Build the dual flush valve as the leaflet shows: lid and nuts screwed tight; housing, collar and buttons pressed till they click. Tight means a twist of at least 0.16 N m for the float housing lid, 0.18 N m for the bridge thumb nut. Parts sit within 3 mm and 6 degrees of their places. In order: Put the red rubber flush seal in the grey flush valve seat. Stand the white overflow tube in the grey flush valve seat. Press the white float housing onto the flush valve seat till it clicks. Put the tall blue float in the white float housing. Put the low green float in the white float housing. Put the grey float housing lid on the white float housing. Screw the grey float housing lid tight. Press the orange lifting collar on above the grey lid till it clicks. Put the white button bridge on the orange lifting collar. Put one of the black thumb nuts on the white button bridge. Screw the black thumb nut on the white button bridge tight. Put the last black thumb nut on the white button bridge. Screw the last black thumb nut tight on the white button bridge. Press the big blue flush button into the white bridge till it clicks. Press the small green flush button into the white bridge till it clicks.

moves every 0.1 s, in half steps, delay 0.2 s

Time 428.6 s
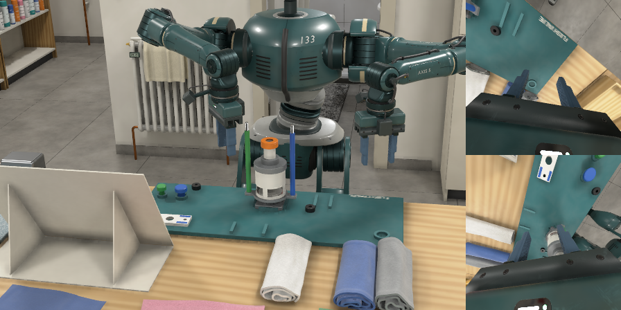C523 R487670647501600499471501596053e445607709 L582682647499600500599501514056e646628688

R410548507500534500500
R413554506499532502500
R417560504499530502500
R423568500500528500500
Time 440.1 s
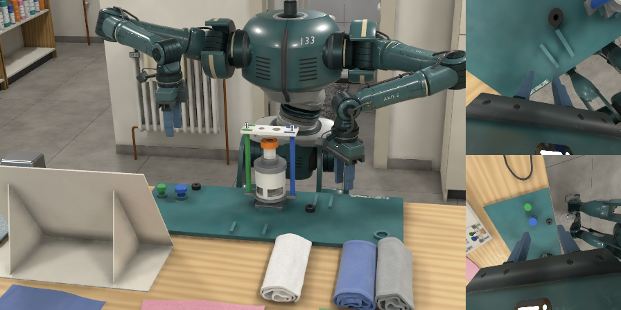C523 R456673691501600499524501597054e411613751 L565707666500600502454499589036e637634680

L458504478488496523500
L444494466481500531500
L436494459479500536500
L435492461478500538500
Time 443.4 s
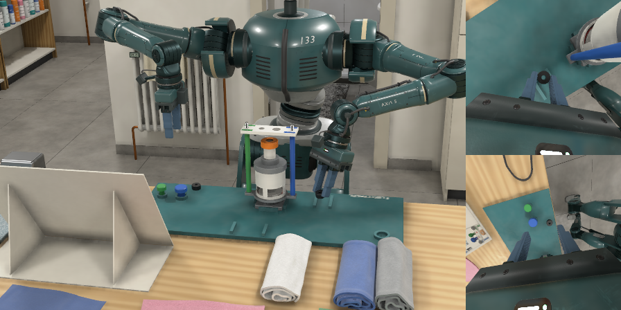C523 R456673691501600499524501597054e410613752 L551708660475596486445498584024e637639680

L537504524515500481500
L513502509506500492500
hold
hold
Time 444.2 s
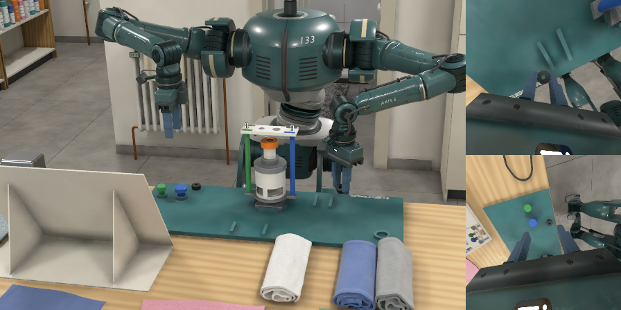C523 R456673691501600499524501597054e410613752 L564708668499600501445498583024e637636680

L492408498503464499500e495454502
L481408497500456500500
L470414500500450500500
L460424506500446500500
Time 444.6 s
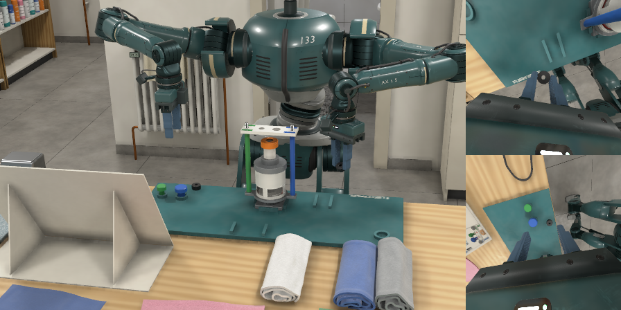C523 R456673691501600499524501597054e410613752 L563689668500600501428499570024e636626680

L451434515500444500500
L445440523498444499500e451452485
L443444526488444498500e439440491
L442448524476444494500
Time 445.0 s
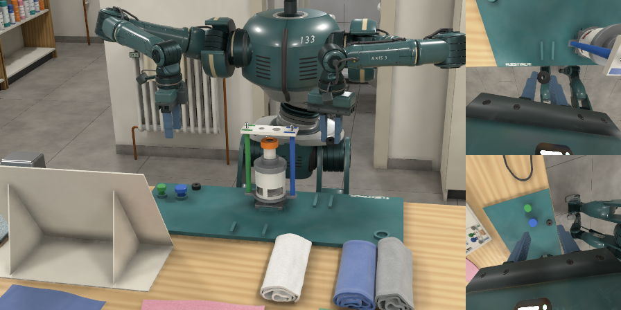C523 R456673691501600499524501597054e410613751 L555674669500600501409500541024e630619678

L440452511470444493500
L439454495466444496500
L444462473464446499500
L453468452464452499500
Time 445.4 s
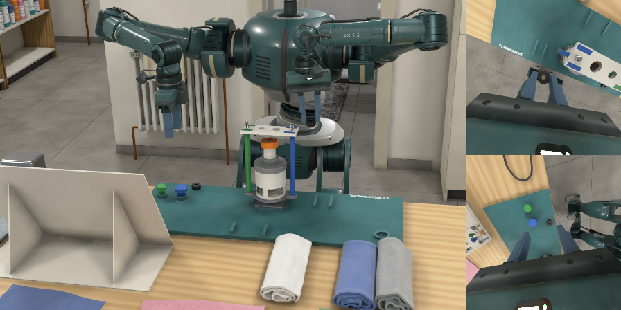C523 R455673691501600499524501597054e410613752 L541662674508598484400507495024e610603677

L468478445466464500500
L481486451467476498500
L491492470479488498500
hold
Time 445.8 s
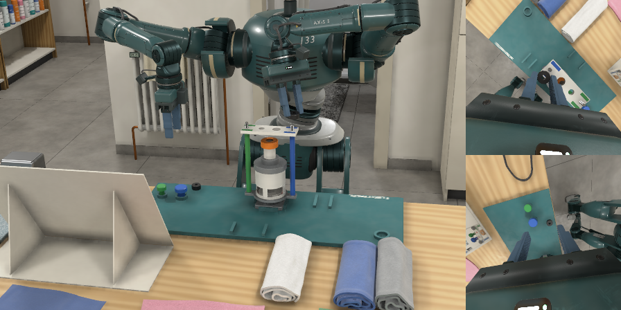C523 R455673691501600499524501597054e410613752 L532656666516593466406503465024e599597678

hold
hold
hold
L500510500e499498502
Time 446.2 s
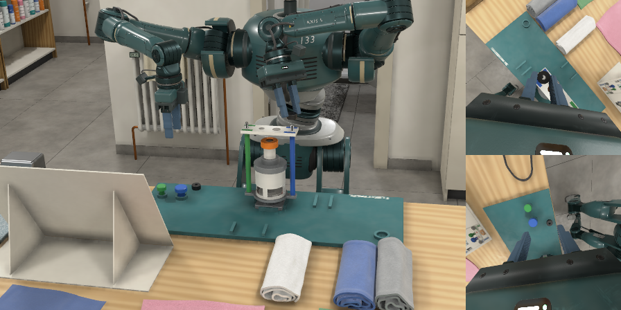C523 R456673691501600499524501597054e410613752 L531655662519589458409500460024e596596679

L502516501
L502516501
L500514500
L500512500
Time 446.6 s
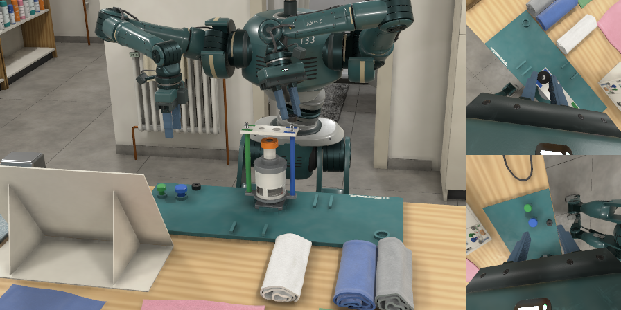C523 R455673691501600499524501597054e410613752 L531657662519589458408500460024e596596679

L500512500
L500510500
L500510500
L500510500
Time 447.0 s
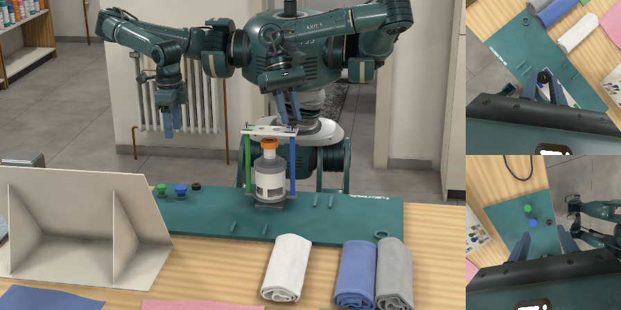C523 R455673691501600499524501597054e410613752 L531660662519589458408500460024e595597678

L500510500
hold
hold
hold
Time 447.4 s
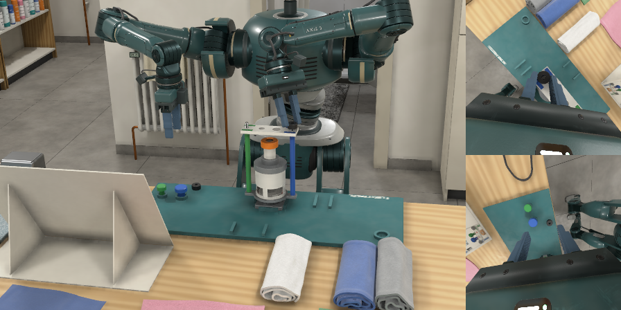C523 R455673691501600499524501597054e410613752 L531662662519589458408500460024e595598678

L500502500502500501515
L500502500500500500509
hold
hold
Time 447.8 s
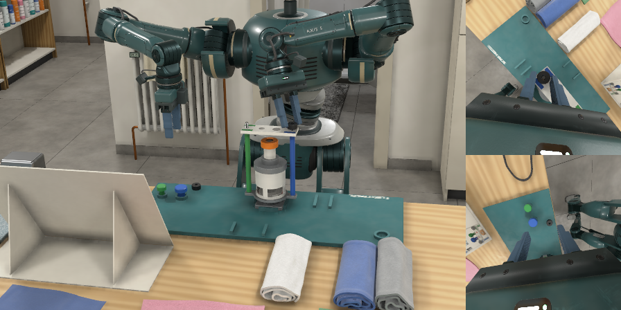C523 R456673691501600499524501597054e410613752 L531662662518589458408500460033e595598678

L500500500507500504500
L500500500517500507500
L501500498526500511500
L501502498531500514500
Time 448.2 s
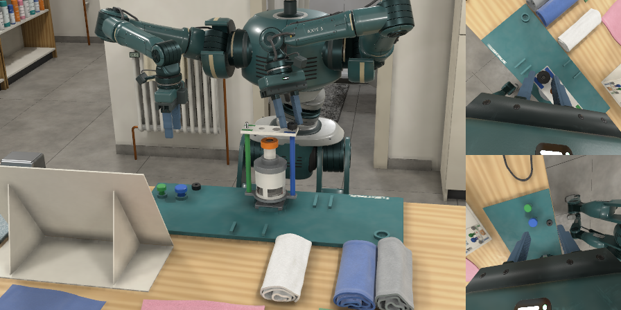C523 R455673691501600499524501597054e410613752 L531662662517591461408500460033e596598677

L500502500535500516500
L500502500535500516500
L500502500533500515500
L500502500527500512500
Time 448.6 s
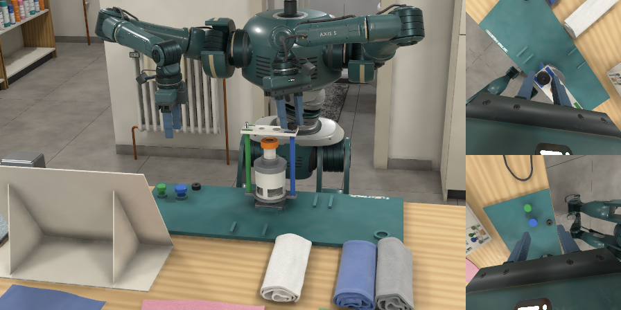C523 R456673691501600499524501597054e410613752 L531662662506599487409500460033e604605674

L500500500519500508500
L500500500
L500500500502500501500
hold
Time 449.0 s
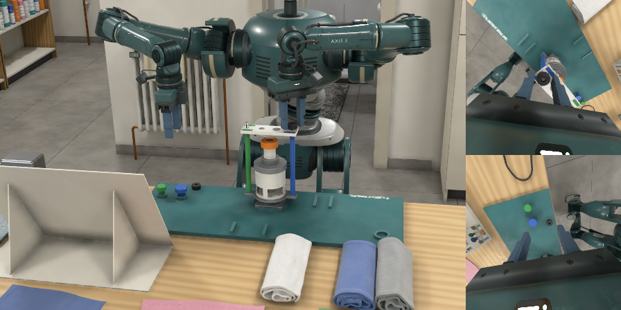C523 R456673691501600499524501597054e410613752 L531662662500600501409500460033e606609673

hold
L500500500500500500466
hold
hold
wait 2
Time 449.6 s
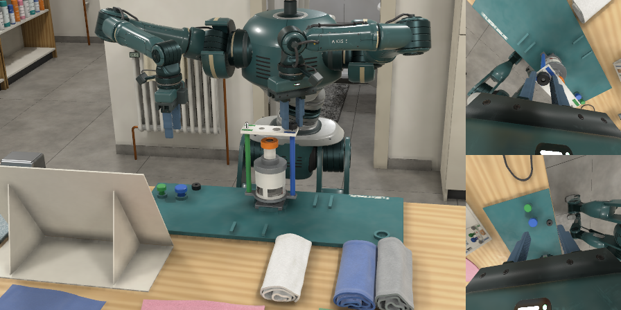C523 R455673691501600499524501597054e410613752 L531662662500600501409500460025e606610673

hold
L500500500500524500500e500498500
L500500500500566500500
L500500500500596500500
L500500500500606500500e501518494
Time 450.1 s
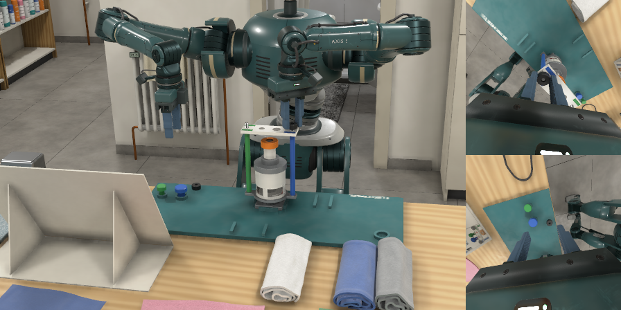C523 R455673691501600499524501597054e410613752 L531662662500600501404500472025e606610673

L500500500500608500500
L500500500500610500500
L500500500500610500500e500516496
L500500500500610500500
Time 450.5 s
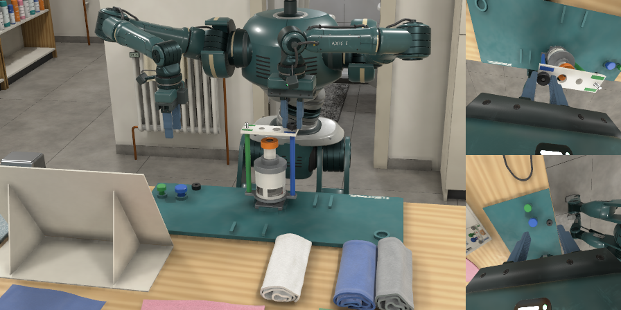C523 R455673691501600499524501597054e410613752 L531662662500600501412499548025e606614671

L500500500500608500500
L501500498500608500500e500514496
L501500498500610500500
L500500500500610500500
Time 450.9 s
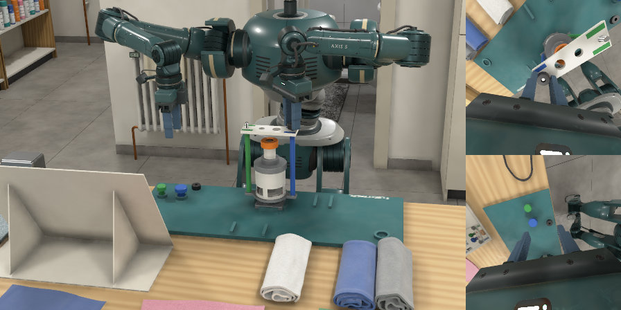C523 R455673691501600499524501597054e410613752 L531662662500600501474499596025e606618670

L500500500500608500500e499512497
L500500500500608500500
L500500500500610500500
L500500500500610500500e499510497
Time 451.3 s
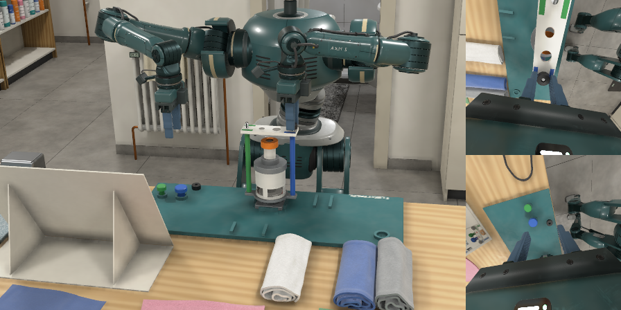C523 R455673691501600499524501597054e410613752 L531662662500600501543499590025e605620670

L500500500500608500500
L500500500500608500500
L500500500500610500500e504494502
L501500498500610500500e507486504
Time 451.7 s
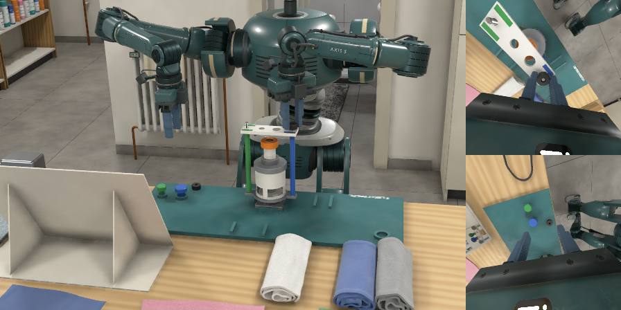C523 R455673691501600499524501597054e410613752 L531662662500600501595500532025e605623669

L500500500500608500500
L500500500500608500500
L500500500500610500500e501510498
L500500500500610500500
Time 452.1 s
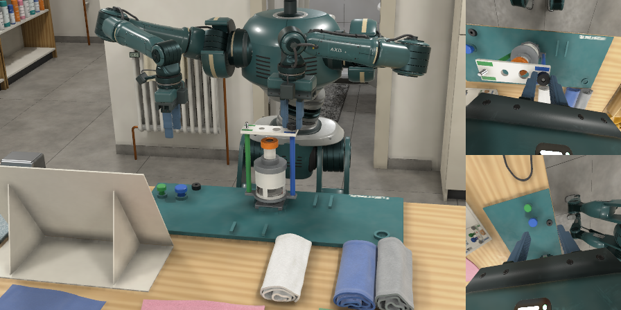C523 R455673691501600499524501597054e410613752 L531662662500600501584501445025e605623669

L500500500500586500515
L501500498500546500509
L501500498500492500500
L500500500500438500500e504492502
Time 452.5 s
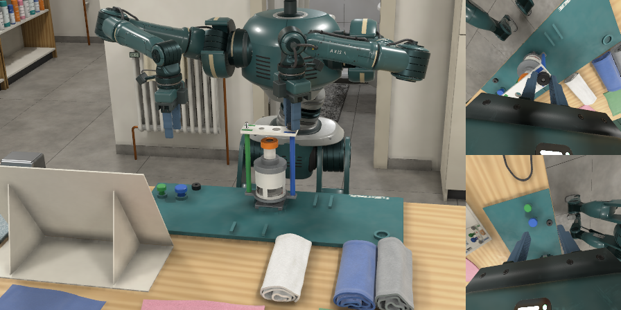C523 R455673691501600499524501597054e410613752 L531663662500600501534501406025e605625668

L500500500500404500500
L500500500500394500500
L500500500500394500500e503484504
L500498500500394500500
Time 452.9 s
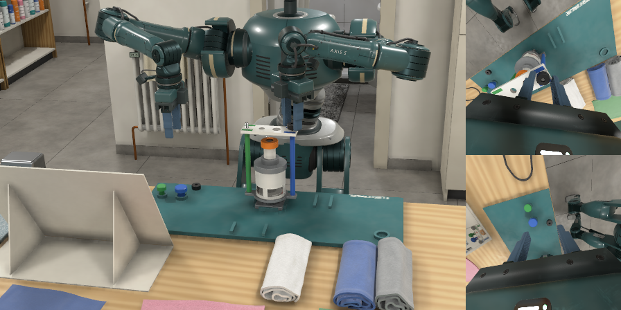C523 R455673691501600499524501597054e410613752 L531663662500600501563501422034e605624669

L500498500500394500500
L500500500500394500500e503486504
L500500500500394500500
L500500500500394500500
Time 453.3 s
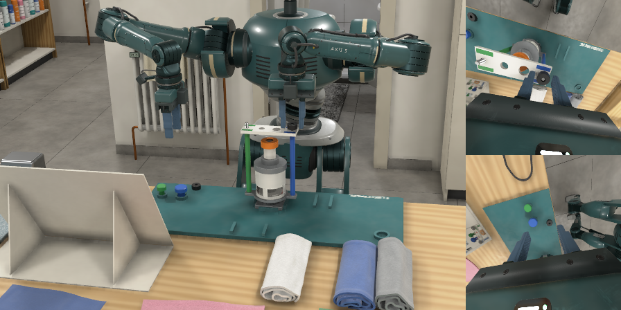C523 R455673691501600499524501597054e410613752 L531662662499600501599501490034e605621669

L500500500500394500500e500482504
L500500500500394500500
L500500500500394500500
L500500500500394500500e502484505
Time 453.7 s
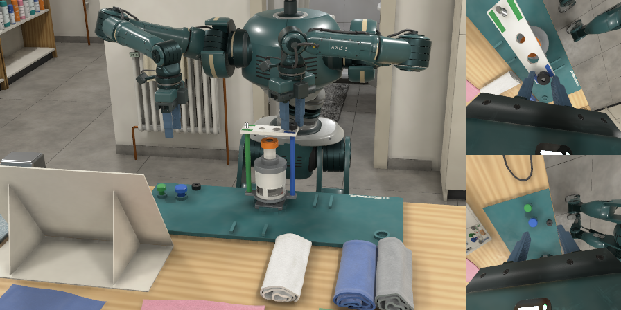C523 R455673691501600499524501597054e410613752 L531662662500600501571500570034e606617670

L500500500500394500500
L499500502500394500500
L499500502502394501500e502482505
L500500500502394501500
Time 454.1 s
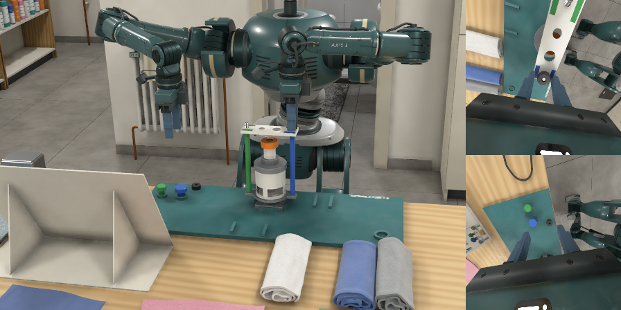C523 R455673691501600499524501597054e410613752 L531662662500600501510499599034e606615671

L500500500500394500500
L500500500500394500500e500480509
L500498500500394500500
L500498500500394500500
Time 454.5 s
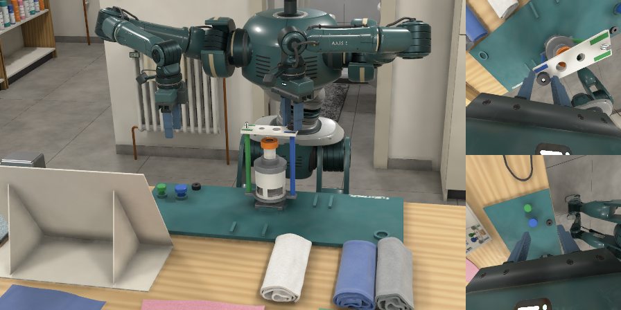C523 R456673691501600499524501597054e410613751 L531663662500600501437499578034e606611672

L500500500500394500500e500478509
L500500500500394500500
L500500500500394500500
L500500500500394500500e499476511
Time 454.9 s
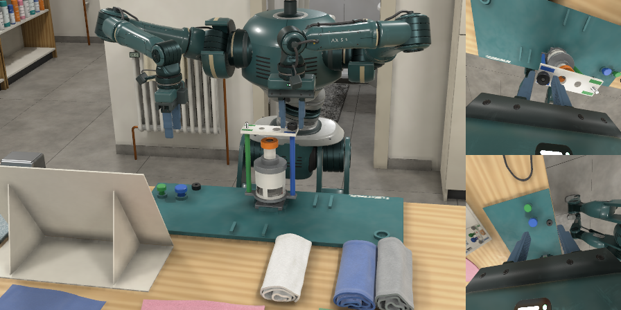C523 R455673691501600499524501597054e410613752 L531662662500600501401500510034e606607674

L500500500500394500500
L499500502500396500500
L499500502500396500500e497476514
L500500500499394502500
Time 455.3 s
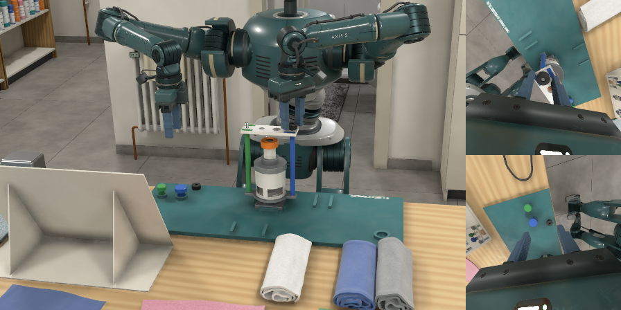C523 R456673691501600499524501597054e410613752 L531662662500600501429501430034e605601677

L500500500499416502466
L500500500500456500500
L500500500
L500500500500498500500
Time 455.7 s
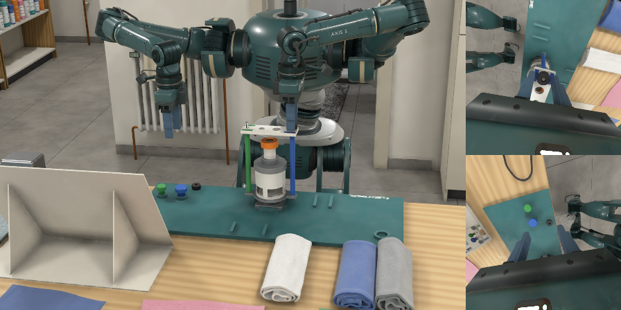C523 R455673691501600499524501597054e410613752 L531662662499600501487501401028e605597679

hold
hold
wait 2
L500500500500546500500e502506496
L500500500500594500500
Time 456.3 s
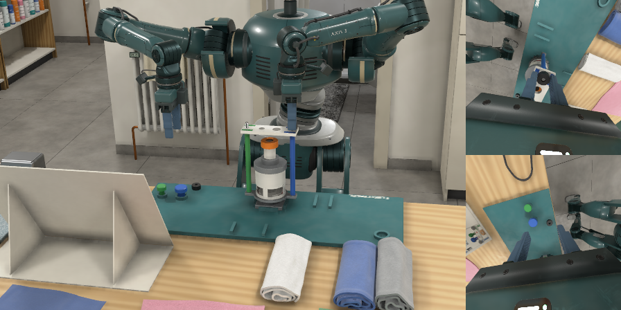C523 R455673691501600499524501597054e410613752 L531663662500600501490501401025e605597679

L500500500500612500500
L501500498500612500500e505524487
L501500498500612500500
L500500500500614500500
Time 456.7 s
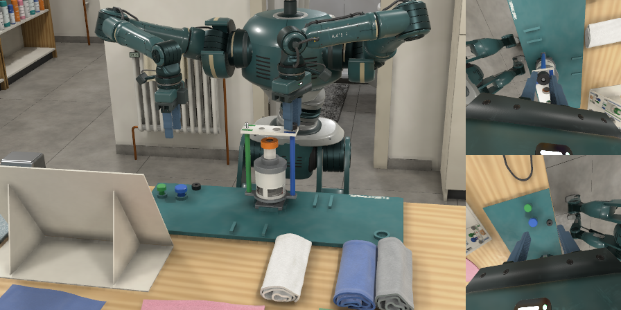C523 R456673691501600499524501597054e410613752 L531663662500600501432500427025e605601677

L500500500500614500500e503522490
L500500500500614500500
L500500500500612500500
L501500498500612500500e502520492
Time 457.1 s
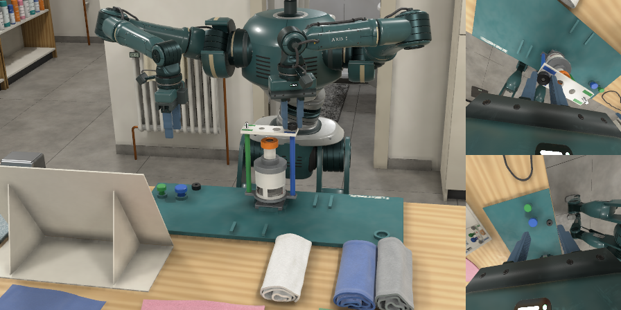C523 R455673691501600499524501597054e410613752 L531663662500600501401500512025e606607674

L501500498500614500500
L500500500500614500500
L500500500500614500500e501518494
L500500500500614500500
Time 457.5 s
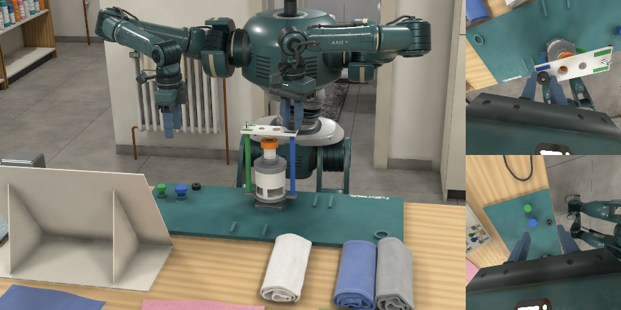C523 R455673691501600499524501597054e410613752 L531663662500600501442499582025e606612672

L500500500499612502500
L500500500500612500500e500514496
L500500500500614500500
L500500500500614500500
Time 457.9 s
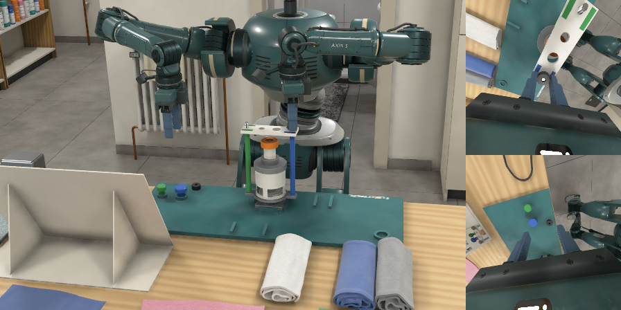C523 R455673691501600499524501597054e410613752 L531663662500600501511499599025e606615671

L500500500500614500500e502514496
L500500500500614500500
L500500500500614500500
L500500500500612500500e497514496
